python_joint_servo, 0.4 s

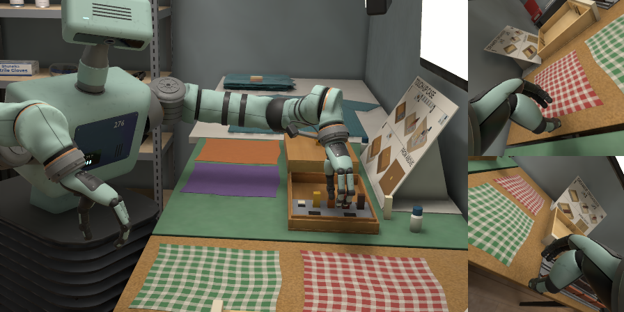R joints 37 114 -8 128 111 -60 49, 486 -300 142, 0 0 -100, 95 30 0, 44, tips 13 11 104, 20 67 105, 5 68 105. L joints 85 56 -42 87 98 -84 35, 671 159 111, 1 -2 -100, -82 57 -2, 29, tips 13 -19 105, 20 -60 105, 6 -60 105. Torso joints 106. Base. Camera 1157 -868 553, -56 77 -30, 81 59 1
right.servo_j([0.648, 1.984, -0.136, 2.233, 1.932, -1.044, 0.853])
right.gripper.move(0.044)
right.move_thumb(0.013, 0.011, 0.104)
right.move_index(0.020, 0.067, 0.105)
right.move_middle(0.005, 0.068, 0.105)
left.servo_j([1.488, 0.982, -0.740, 1.517, 1.719, -1.470, 0.615])
left.gripper.move(0.029)
left.move_thumb(0.013, -0.019, 0.105)
left.move_index(0.020, -0.060, 0.105)
left.move_middle(0.006, -0.060, 0.105)
torso.move(0.106)
base.move(0.000, 0.000, 0.000)

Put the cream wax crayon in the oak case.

left.servo_j([1.437, 1.136, -0.754, 1.646, 1.632, -1.486, 0.921])
left.move_thumb(0.012, -0.018, 0.105)
